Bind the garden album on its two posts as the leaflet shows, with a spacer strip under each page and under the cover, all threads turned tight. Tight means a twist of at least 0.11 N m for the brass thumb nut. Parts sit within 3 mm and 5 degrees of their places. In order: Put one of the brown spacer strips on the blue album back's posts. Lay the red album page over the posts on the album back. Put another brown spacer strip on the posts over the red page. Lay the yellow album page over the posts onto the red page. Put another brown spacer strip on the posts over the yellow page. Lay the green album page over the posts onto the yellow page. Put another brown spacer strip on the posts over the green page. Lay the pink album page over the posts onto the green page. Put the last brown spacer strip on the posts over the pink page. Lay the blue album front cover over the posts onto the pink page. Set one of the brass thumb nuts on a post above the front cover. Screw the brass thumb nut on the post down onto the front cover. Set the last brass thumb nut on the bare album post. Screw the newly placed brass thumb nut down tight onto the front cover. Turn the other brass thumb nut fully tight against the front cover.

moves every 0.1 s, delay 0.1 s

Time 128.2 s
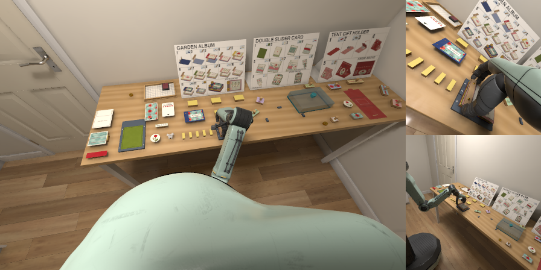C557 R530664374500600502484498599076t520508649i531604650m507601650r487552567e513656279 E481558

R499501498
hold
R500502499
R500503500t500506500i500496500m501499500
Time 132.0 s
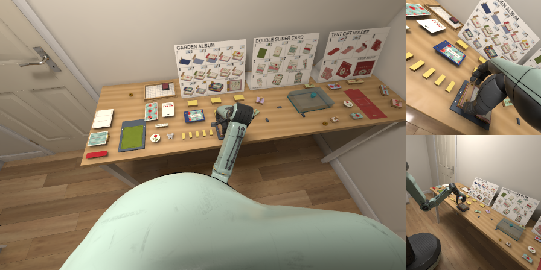C557 R530660374500600500484500599063t519515649i531596650m508598650r486549579e514655281 E481558

R499501500t500499500i500501500r500500501
R499503500
R500503499
R501502498
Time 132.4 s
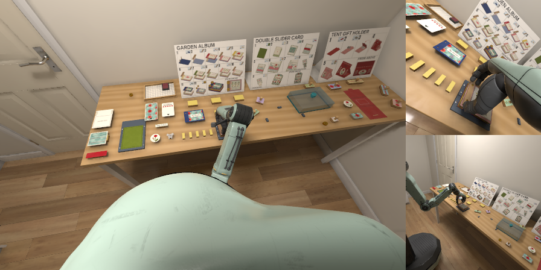C557 R530661374500600500484500599061t519516649i531596650m508597650r487549580e514655281 E481558

R502502499
R502502501i500499500m500499500
R500501502
R498500502
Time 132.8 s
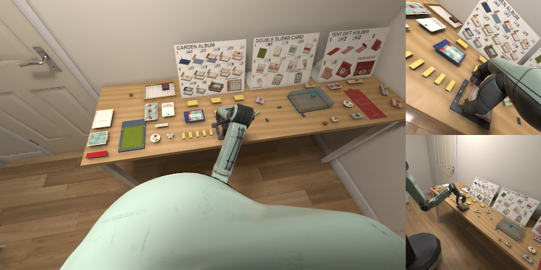C557 R530662374500600500484500599061t519516649i531596650m508596650r487549580e514655281 E481558

R497500500
R498500498
R500500498
R502500498
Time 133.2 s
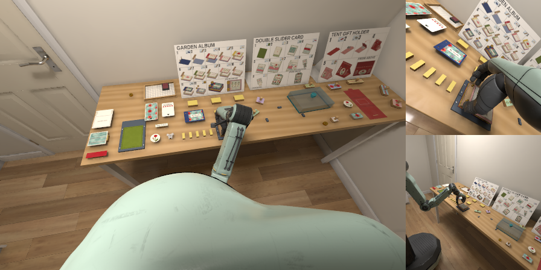C557 R529662374500600500484500599061t519516649i531596650m508596650r487549580e513655281 E481558

R502501500
R501501502
hold
R499501500
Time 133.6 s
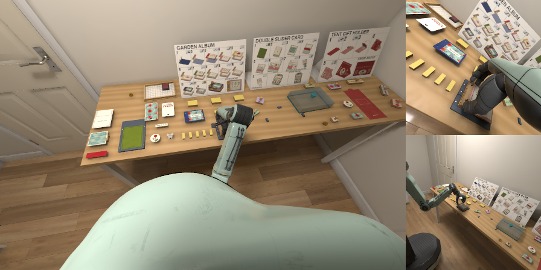C557 R530662374500600500484500599061t519516649i531596650m508596650r487549580e514655281 E481558

hold
hold
hold
R499493501t500497500i500504500m500504500
R496487502t500493500i500507500m500507500
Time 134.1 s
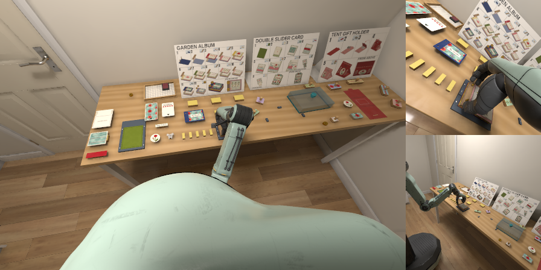C557 R530662374500600500484500599061t519516649i531596650m508596650r487549580e514655281 E481558

R487487507t500490500i500510500m500510500
R477489514501500500500t500489500i500511500m500511500
R467493521
R460498525
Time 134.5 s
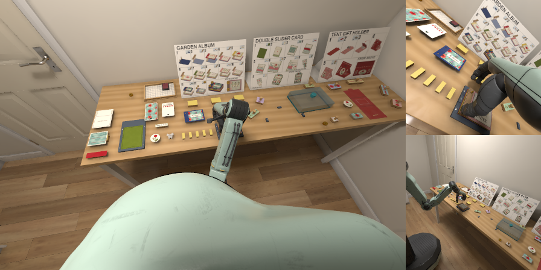C557 R524657377500600500484500599081t519506649i531607650m508606650r487549580e513654285 E481558

R457500526501500500500
R457500526
R459500525
R461500523
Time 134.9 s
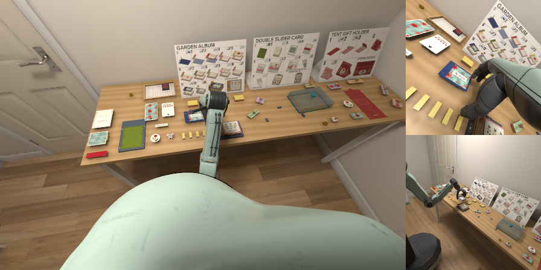C557 R506656389500600500484500599089t519502649i531610650m508610650r487549580e506651292 E481558

R468502520502500501500
R476505515
R486506509
R493506504
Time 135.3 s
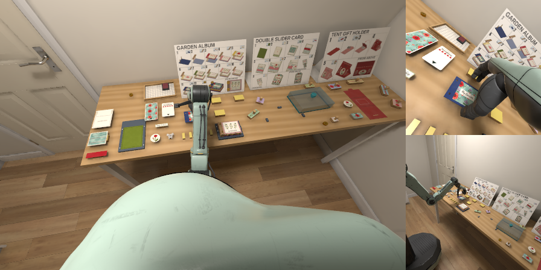C557 R491658398500600501484499599089t519502649i531610650m508610650r487549580e501649297 E481558

R498504501
R500502500
R500500500
hold
